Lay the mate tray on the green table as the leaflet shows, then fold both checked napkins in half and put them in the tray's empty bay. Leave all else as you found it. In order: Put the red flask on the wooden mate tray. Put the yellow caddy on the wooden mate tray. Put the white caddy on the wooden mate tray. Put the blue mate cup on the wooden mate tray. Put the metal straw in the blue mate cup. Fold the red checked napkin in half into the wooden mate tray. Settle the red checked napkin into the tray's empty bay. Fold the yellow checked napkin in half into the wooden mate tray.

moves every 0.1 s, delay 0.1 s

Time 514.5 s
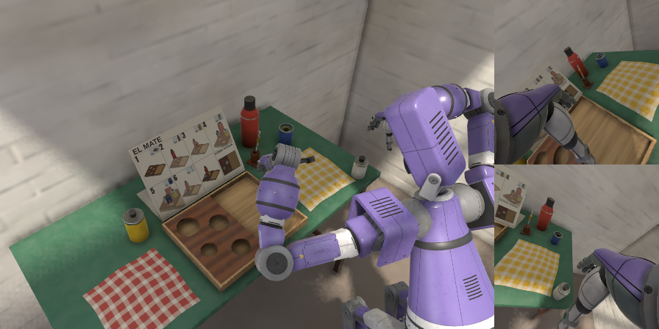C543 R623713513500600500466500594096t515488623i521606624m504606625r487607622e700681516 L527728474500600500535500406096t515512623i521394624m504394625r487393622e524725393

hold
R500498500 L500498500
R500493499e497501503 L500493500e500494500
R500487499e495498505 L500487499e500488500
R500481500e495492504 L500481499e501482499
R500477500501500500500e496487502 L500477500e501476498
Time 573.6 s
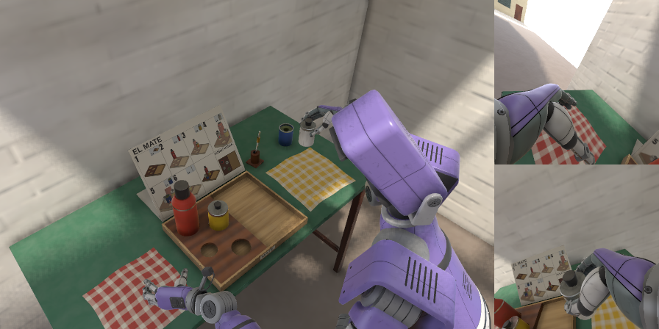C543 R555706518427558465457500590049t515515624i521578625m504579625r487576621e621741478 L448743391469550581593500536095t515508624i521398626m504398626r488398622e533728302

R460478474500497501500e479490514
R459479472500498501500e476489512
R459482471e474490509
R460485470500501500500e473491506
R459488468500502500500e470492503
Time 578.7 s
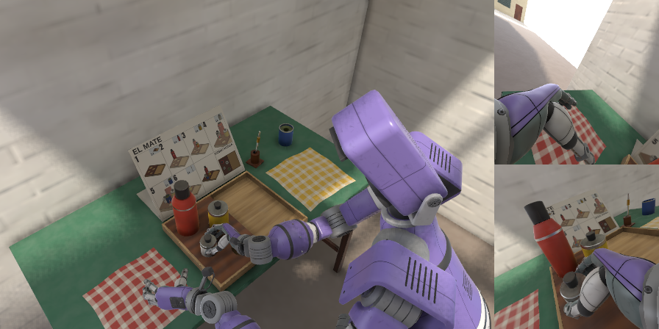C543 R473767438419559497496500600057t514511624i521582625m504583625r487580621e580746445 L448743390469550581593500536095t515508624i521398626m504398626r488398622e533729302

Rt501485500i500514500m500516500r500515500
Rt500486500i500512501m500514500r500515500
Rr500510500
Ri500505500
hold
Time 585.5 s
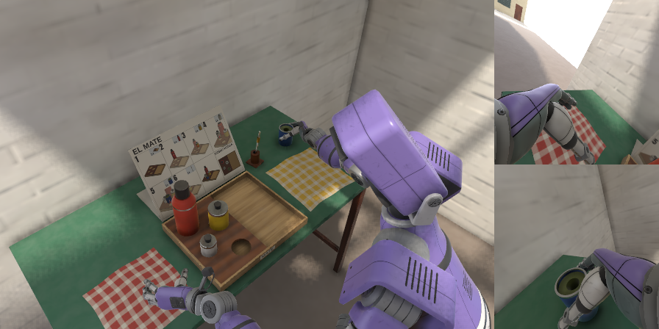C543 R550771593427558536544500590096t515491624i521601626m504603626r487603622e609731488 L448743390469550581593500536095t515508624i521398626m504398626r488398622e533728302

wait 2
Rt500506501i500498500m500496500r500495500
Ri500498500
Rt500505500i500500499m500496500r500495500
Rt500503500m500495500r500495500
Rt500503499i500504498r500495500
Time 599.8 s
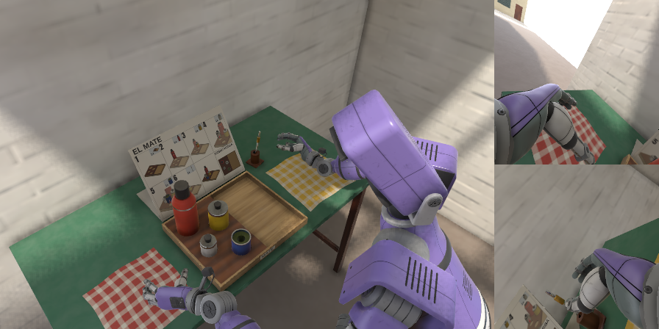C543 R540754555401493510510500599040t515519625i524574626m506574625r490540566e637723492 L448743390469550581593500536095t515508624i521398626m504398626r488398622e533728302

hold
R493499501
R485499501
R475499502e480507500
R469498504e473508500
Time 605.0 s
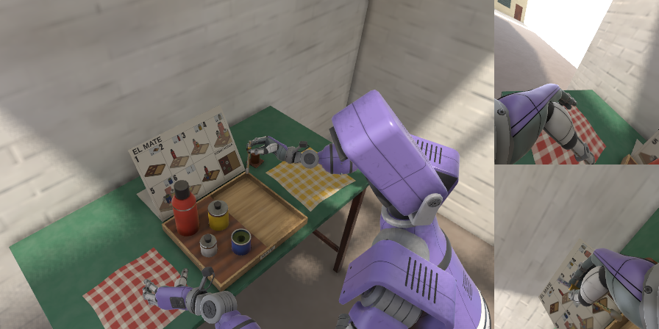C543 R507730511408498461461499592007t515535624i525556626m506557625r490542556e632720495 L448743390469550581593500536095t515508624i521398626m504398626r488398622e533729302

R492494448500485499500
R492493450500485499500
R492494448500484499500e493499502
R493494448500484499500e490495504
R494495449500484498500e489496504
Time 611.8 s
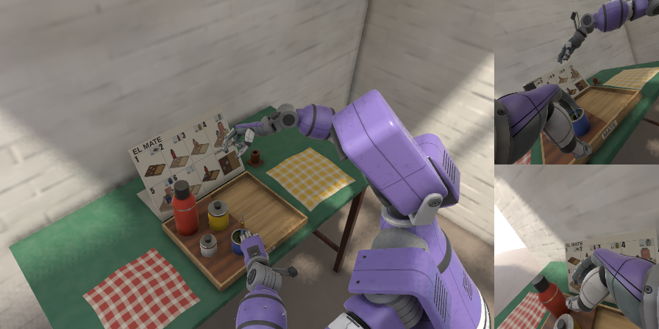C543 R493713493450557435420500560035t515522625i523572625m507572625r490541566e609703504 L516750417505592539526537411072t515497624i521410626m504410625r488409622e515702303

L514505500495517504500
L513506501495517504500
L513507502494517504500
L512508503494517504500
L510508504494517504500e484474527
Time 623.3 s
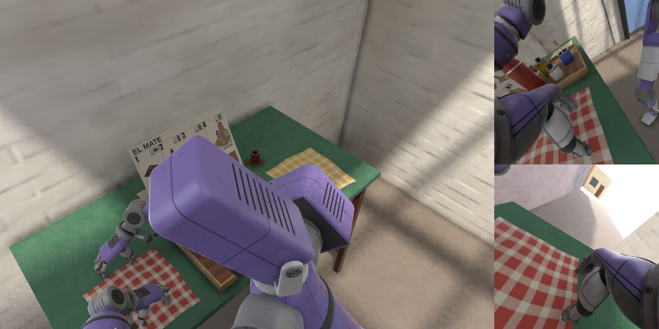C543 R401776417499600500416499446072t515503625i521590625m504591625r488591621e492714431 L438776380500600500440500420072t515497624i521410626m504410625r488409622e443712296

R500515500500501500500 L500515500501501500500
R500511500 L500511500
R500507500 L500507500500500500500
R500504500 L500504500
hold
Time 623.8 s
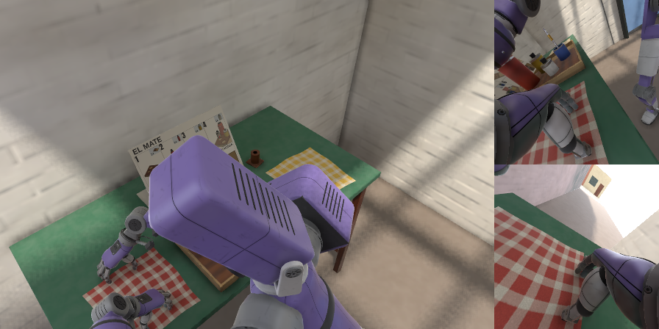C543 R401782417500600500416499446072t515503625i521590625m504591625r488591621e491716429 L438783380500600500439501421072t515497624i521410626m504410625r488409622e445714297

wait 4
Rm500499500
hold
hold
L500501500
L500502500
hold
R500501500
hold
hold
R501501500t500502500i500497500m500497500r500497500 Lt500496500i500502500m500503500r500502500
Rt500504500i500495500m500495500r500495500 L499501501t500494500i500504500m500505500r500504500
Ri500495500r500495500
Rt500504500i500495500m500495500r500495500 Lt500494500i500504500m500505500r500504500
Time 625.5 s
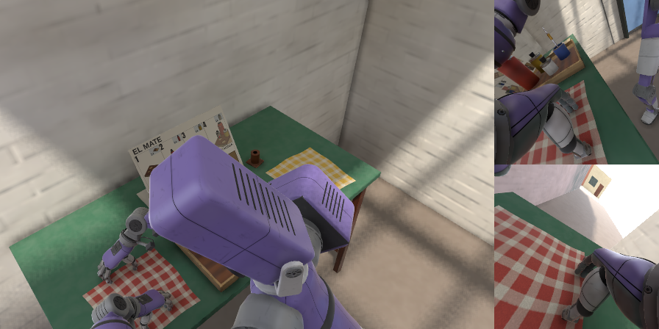C543 R401783417499600500416499446068t515505625i521587625m504589625r488587621e492716429 L438783380500600501439501421067t515495624i521412626m504412625r488412622e445714298

Rt500504500i500495500m500495500r500495500 Lt500494500i500504500m500505500r500504500
Rt500504500i500495500m500495500r500495500 Li500504500m500505500r499504500
R500501500t500504500i500495500m500495500r500495500 Lt500494500i501504500m500505500r499505500
Rt500504500i500495500m500495500r500495500 Lt500494500i501505500m500505500r500505500
Rt500505500i500495500m500495500r500495500 Li500505500m500505500r500505500
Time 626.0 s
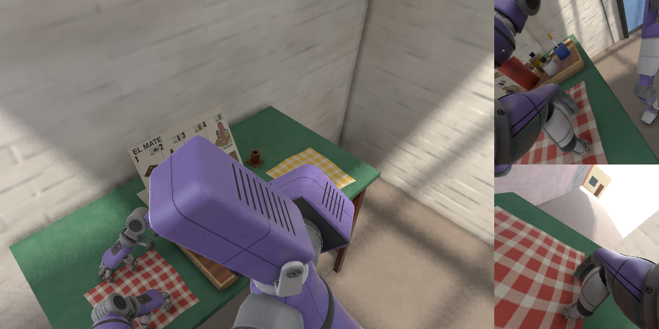C543 R402783417499600500416499446060t515508624i521579625m504586625r488579621e492716429 L437783380500600501439501421058t515490624i521418626m504416625r487418622e445714298

Ri500495500m500495500r500495500 Lt500495500i500505500m500505500r500505500
Rt500505500i500495500m500495500r500495500 Lt500495500i500505500m500505500r500505500
Rt500505500i500495500m500495500r500495500 Li500505500m500505500r500505500
R500501500t500505500i500495500m500495500r500495500 Lt500495500i500505500m500505500r500506500
Rt500505500i500495500m500495500r500495500 Li500506500m500505500r500506500
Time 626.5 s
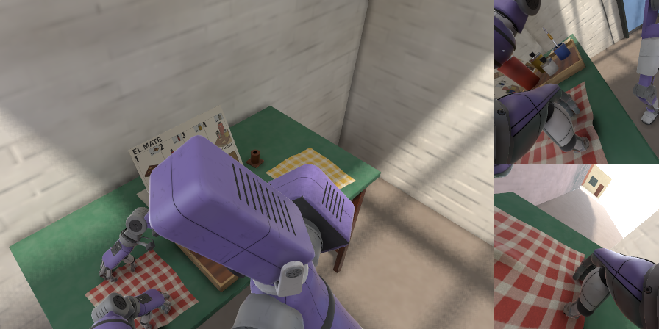C543 R402783417499600500416499446050t515512625i521571625m504582626r488572621e492716429 L437783380500600501439501421048t515486624i521424626m504422625r487426622e445714298

Rt500505500i500495500m500495500r500495500 Lt500495500m500505500r500506500
Rt500506500i500495500m500495500r500495500 Lt500495500i500507499m500505500r500506500
Rt500506500i500495500m500494500r500495500 Lt500496500i500507499m500505500r500506500
Rt500506500i500495500m500494500r500495500 Lt500495500i500507500m500505500r500506500
Rt500506500i500495500m500494500r499495500 Lt500495500i500504500m500505500r500506500
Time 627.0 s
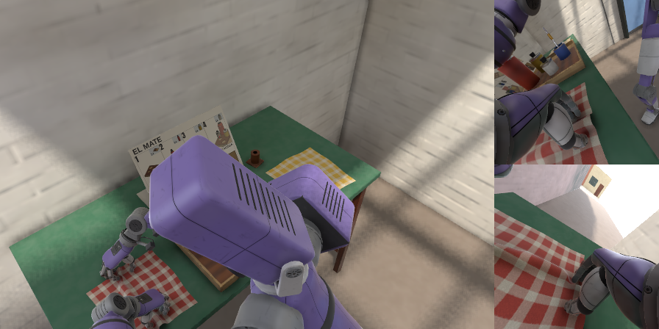C543 R402782417499600500416499446039t515516625i521563625m504576626r488564621e492716429 L437783380500600501439501421035t515481624i521432625m504429625r487436622e445714298

Rt500507500i500495500m500494500r499495500 Lt500495500i500505500m500505500r500506500
Rt500508500i500495500m500494500r500495500 Lt500494500i500506500m500505500r500506500
Rt500509500i500494500m500494500r500495500 Lt500493500i500505500m500505500r500506500
Rt500506499i500494500m500494499r500495500 Lt500493500i500505500m500505500r500506499
Rt500504499i500494500m500493499r500495500 Lt500491500i500506500m500505500r500506499
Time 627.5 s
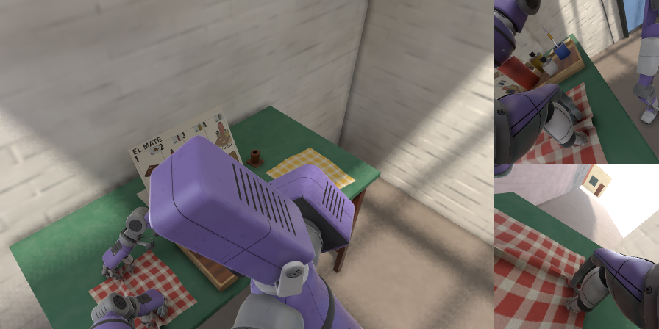C543 R402782417500600500416500446027t515520626i521556626m504569626r487556622e492716429 L437783380500600500439500421025t515478625i521438626m504437625r487445622e445714298

Ri500494499m500494499r500495500 Lt500490499i500506500m500505500r500506500
Ri500493498m500495500r500495500 Lt500495499i500506500m500505500r500505500
Rm500495500r500495500 Li500507500m500505500
Rm500496500 Li500507499m500506500
Rm500495500 Li500507498m500506499
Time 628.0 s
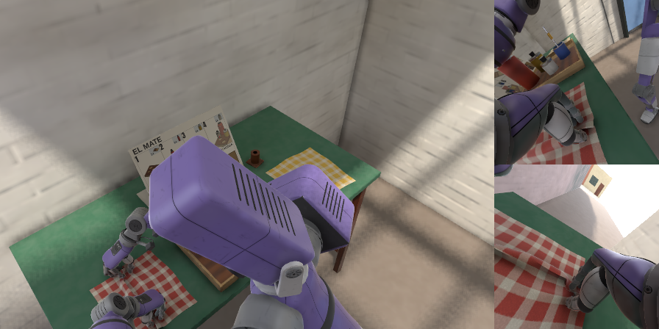C543 R402783417500600500416500446017t515521625i521547624m504560625r487548622e492716429 L437783380500600500439500421013t515475625i521447626m504445626r487453622e445714298

Rm500495500 Lm500506499
Rm500495500 Lm500506500
Rm500495500 Lt500496500i500498501m500500501
Ri500503501m500495500 Lt501482496i499505498m500502498
Rm500495500 Lt503469489i498514494m501506496
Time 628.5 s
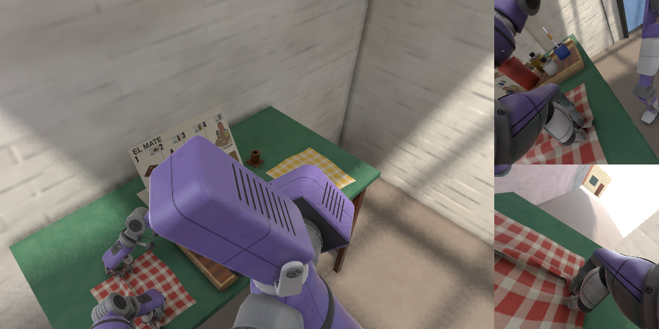C543 R402783417500600500416500446013t516522625i521547624m504553625r487547622e492716429 L437783381500600501439501421006t515472625i521452625m504451625r487453621e445714298

Rm500494500 Lt505462483i497520490m501510494
Rt500515498i499496499m501498499 Lm501510495
Rt502528492i498488494m501495496 Lt505465483i497520489m500510495
Rt504539485i498480490m501491494 Lt505464483i497521489
Rt504533485i499481490 Lm498510495
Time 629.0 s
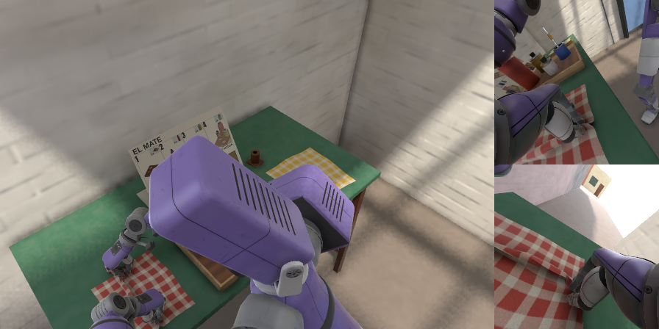C543 R402783417500600500416500446000t515534623i518546624m504548624r487547622e492716429 L437783381500600501439501421000t515466624i522452625m507453624r487453621e445714298

hold
Rt503528486i498482490m502490495
Rt503528486 Lm500511494
Rm502489495
Rt503529486m499487494 Lt505464482
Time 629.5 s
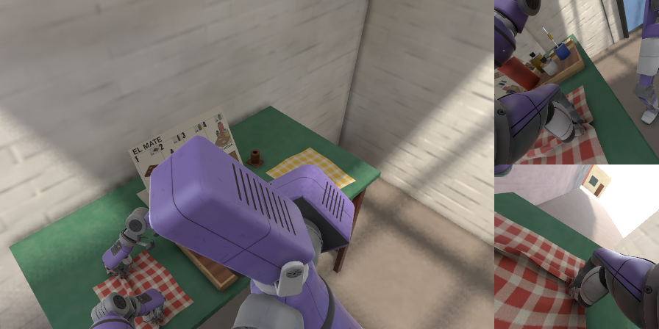C543 R402782417500600500416500446000t517539622i521546624m507549625r487547622e492716429 L437782381500600501439501421000t515466624i521452625m504454625r487453621e445714298

hold
Rt504529486
Rt504530485
hold
Lt506465483
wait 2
R500496500 L500497499e496496498
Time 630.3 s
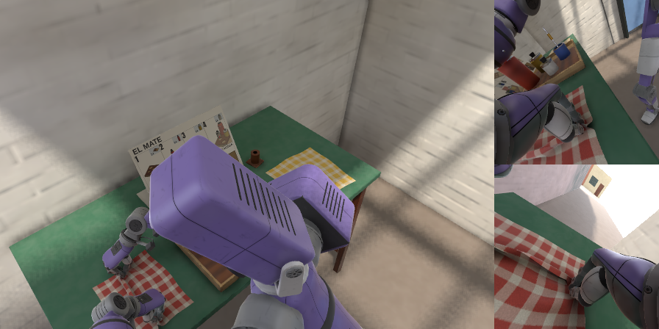C543 R402782417500600500416500446000t516539622i521546624m504548626r487547622e492716429 L437783381500600501439501421000t514464624i521452625m504454625r487453621e445714298

R500491500 L500491499
R499484500 L501484501
R499480501 L502480502
R499481501 L502480502
R499484500 L502483502
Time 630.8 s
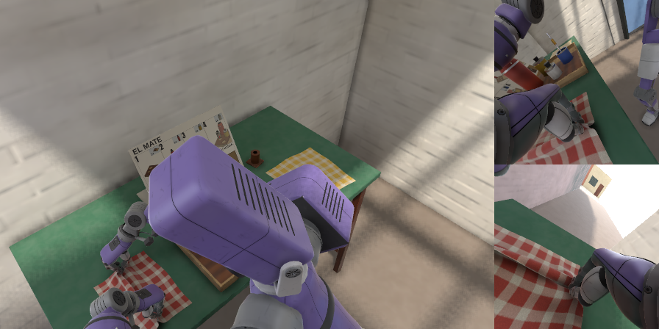C543 R401774418499600500416499446000t516540622i522546624m504548626r487547622e493714433 L438774381500600501439501421000t514463623i521452625m504454625r487453621e442710295

R500490500 L502490501
L501497500
R500500500
hold
hold
hold
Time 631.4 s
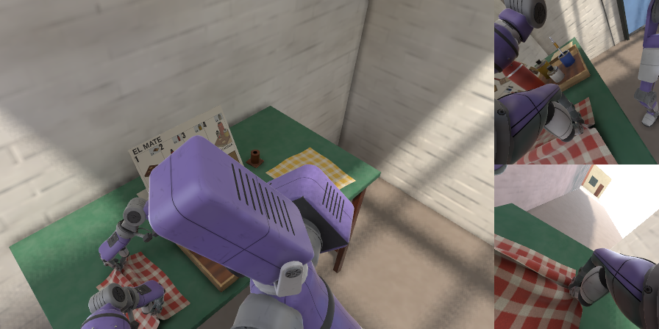C543 R401772418500600500416499446000t516540622i522546624m504548626r487547622e493714433 L439772381500600500439501421000t514463623i521452625m504454625r487453621e441709295

hold
R499494499 L499494499
R497486499 L497486499
R493477498501501501500 L492476497501500501500
R490470497 L489470495502499501500
R487463496502502502500 L485463493503499501500t506466483
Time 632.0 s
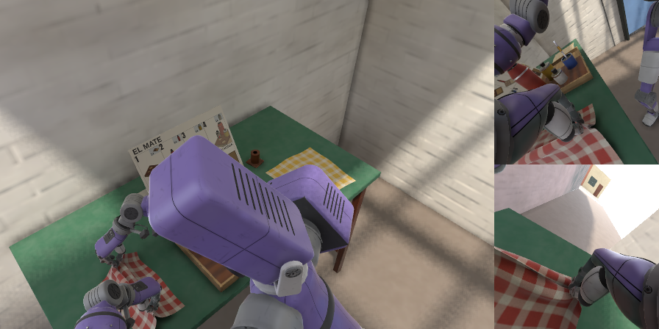C543 R399762417499600501415499447000t516540622i522546624m504548626r487547622e492711435 L436762380499600502440501420000t514463623i521452625m504454625r487453621e439706292

R485458495503503503500 L483459493503499502500e490479488
R485456496504503503500 L481456493503499502500
R485456496504503503500 L481456493504499502500
R486457496504504503500 L482456493504500502500
R486455497504504503500e487479502 L482455493504500503500
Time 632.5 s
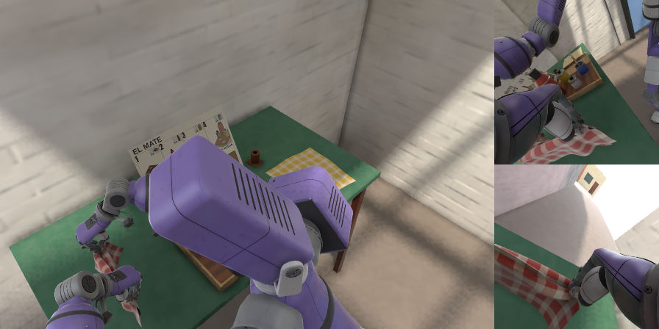C543 R390739415493599508412497453000t516540622i522547624m504548626r487547622e486702436 L425739377495599509441504420000t514463623i521452625m504454625r487453621e435695286

R487455498504504503500 L482456493505500503500
R487454498505505504500 L481454493505500503500
R488455498505505504500 L482455493505500503500e495479493
R488454498505505504500 L483454494505500503500e495478494
R489455498505505504500 L483455494505500503500e497481495
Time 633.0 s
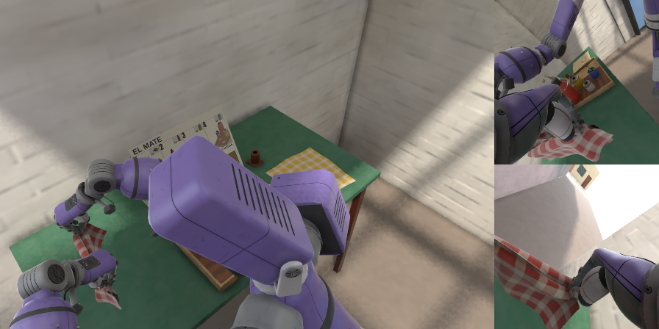C543 R383714414487598517408495460000t516540622i522547624m504548626r487547622e479691435 L416714373489598518440508420000t514463623i521452625m504454625r487453622e432684282

R489455498506505504500 L483454493506500503500e497482497
R489455498505505503500 L483455493506501503500e497481498
R489456497505505503500 L484456493505501502500
R490460497504504503500 L485460493504500502500
R491467497503502502500 L488466495
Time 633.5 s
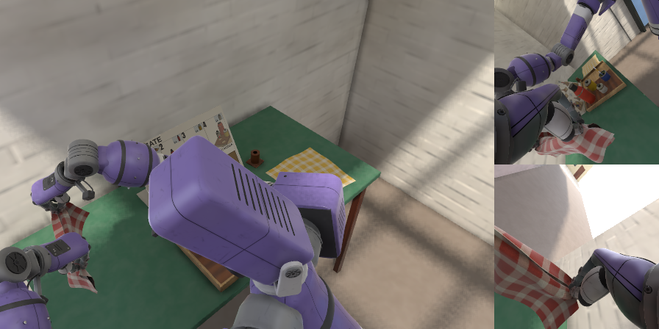C543 R378690413483595526406493468000t516540622i522547624m504548626r487547622e471677430 L407690370485595528439513422000t514463623i521452625m504454625r487453622e430675282

R492475498502501501500 L491475497501500501500
R494483499 L494483498
R497492500 L497492498
R499497500 L499497499
hold
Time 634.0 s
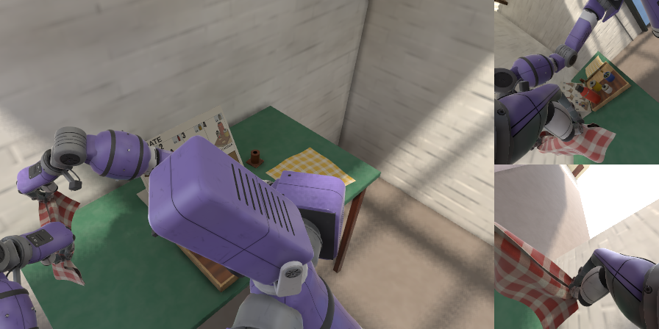C543 R375682412483594528405492468000t516540622i522547624m504548626r487547622e468671427 L404682369484595528439513422000t514463623i521452625m504454625r487452622e430670284

hold
hold
hold
B497497500
B490492500
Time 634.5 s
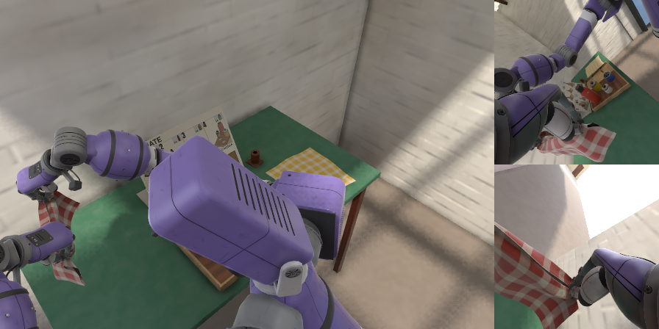C543 R375682412483594528405492468000t516540622i522547624m504548626r487547622e469671427 L404682369484595528439513422000t514463623i521452625m504454625r487453622e430670284

B483486500
B476480500
B471474500
B466471500
B462467500
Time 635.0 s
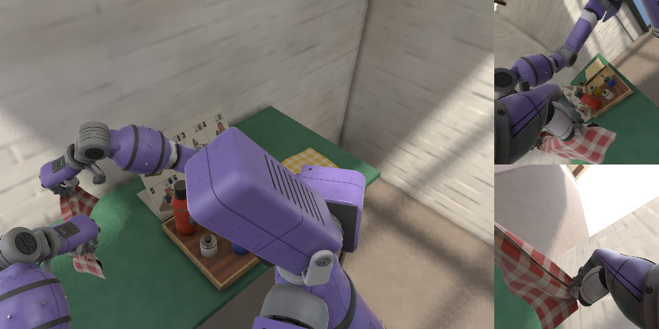C543 R391682419483594528405492468000t516540622i522547624m504548626r487547622e485671434 L420682376484595528439513422000t514463623i521452625m504454625r487453622e447670291

B460466500
B458465500
R501500501 B459466499
B461467499
B464469500
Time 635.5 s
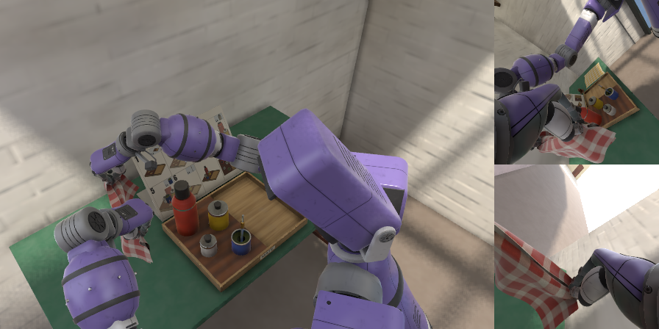C543 R419682430483594528405492469000t516540622i522547624m504548626r487547622e512671445 L447682387484595528439513422000t514463623i521452625m504454625r487453622e473670302

B469473500
B474478500
B480483500
B487489500
B494495500
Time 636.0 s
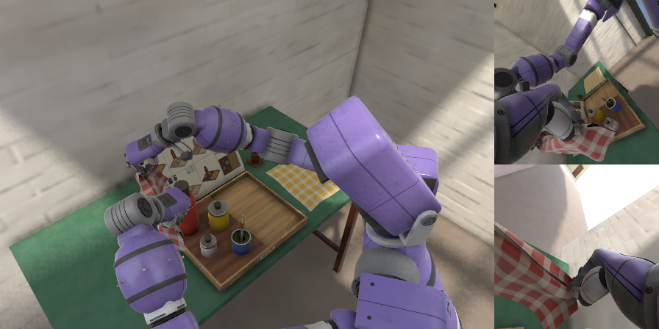C543 R435682437483594528405492469000t516540622i522547624m504548626r487547622e528671452 L464682394484595528439513422000t514463623i521452625m504454625r487452622e489670309

B499498500
B500496500
B499492500
B497488500
B496485500
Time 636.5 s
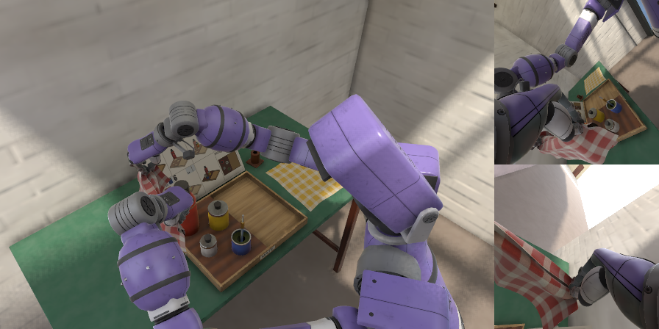C543 R436682440483594528405492469000t516540622i522547624m504548626r487547622e530671455 L464682397484595528439513422000t514463623i521452625m504454625r487452622e491670311

B496481500
B496478500
B495476500
B494474500
B494471500
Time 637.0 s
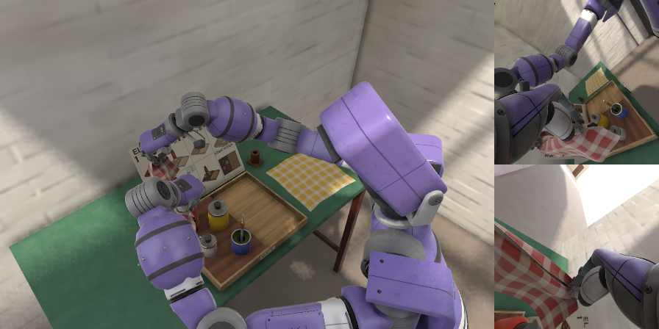C543 R442682451483594528405492469000t516540622i522547624m504548626r487547622e536671466 L471682407484595528439513422000t514463623i521452625m504454625r487452622e497670322

B494468500
B493466500
B493465500
B493464500
B492462500
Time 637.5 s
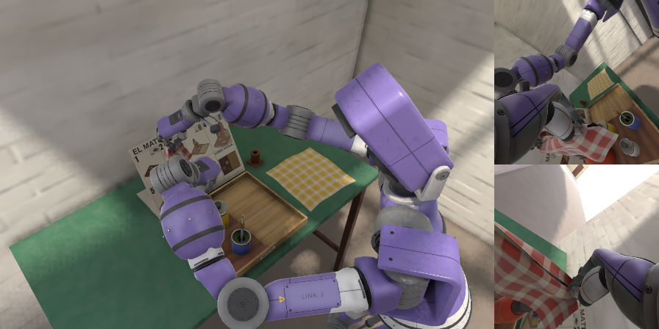C543 R451682467483594528405492469000t516540622i522547624m504548626r487547622e545671482 L480682424484595528439513422000t514463623i521452625m504454625r487452622e506670339

B492461500
B492461500
B492461500
B492460500
B492462500
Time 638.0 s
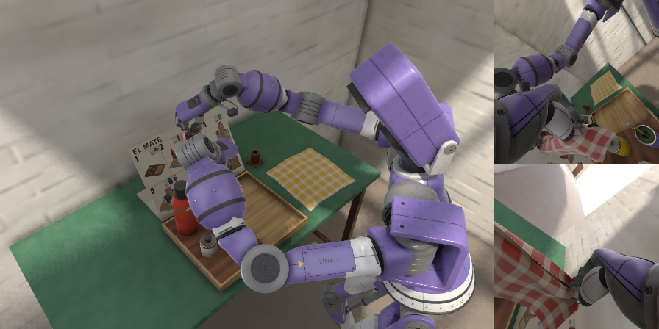C543 R462682486483594528405492469000t516540622i522547624m504548626r487547622e555671501 L490682443484595528439513422000t514463623i521452625m504454625r487453622e516670357

B492462500
B493464500
B493466500
B493467500
B494469500
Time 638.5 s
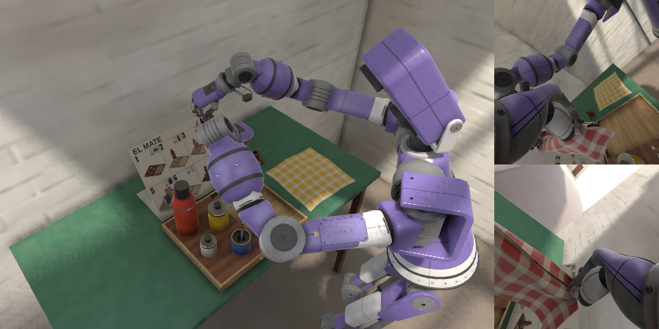C543 R472682503483594528405492469000t516540622i522547624m504548626r487547622e565671518 L500682460484595528439513422000t514463623i521452625m504454625r487452622e526670375

B495471499
B495474499
B495477500
B496480501
B496483500
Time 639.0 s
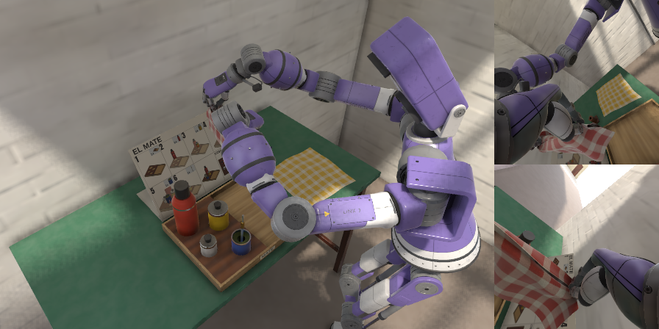C543 R478682515483594528405492469000t516540622i522547624m504548626r487547622e572671530 L507682472484595528439513422000t514463623i521452625m504454625r487453622e533670387

B497486500
B498490500
B499494500
hold
hold
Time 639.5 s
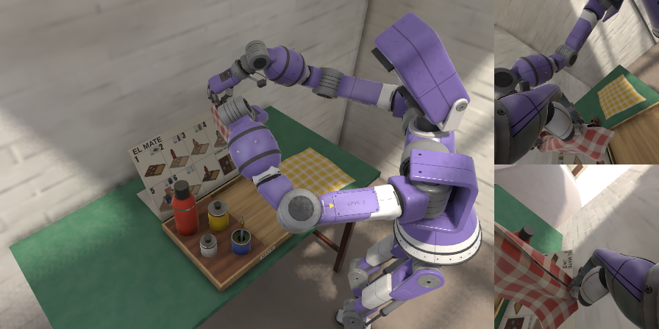C543 R481682520483594528405492469000t516540622i522547624m504548626r487547622e574671534 L509682477484595528439513422000t514463623i521452625m504454625r487452622e535670391

hold
R500500500 L500500500
hold
hold
hold
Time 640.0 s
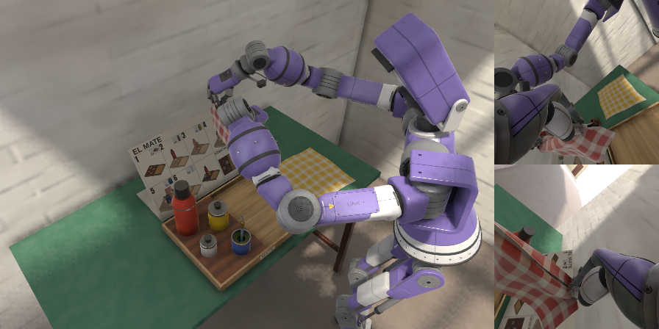C543 R481682520483594528405492469000t516540622i522547624m504548626r487547622e574671534 L509682476484595528439513422000t514463623i521452625m504454625r487453622e535670391

hold
hold
R500506496 L501506496
R500513491 L501513491
R499523487500499500500 L500522487499500500500
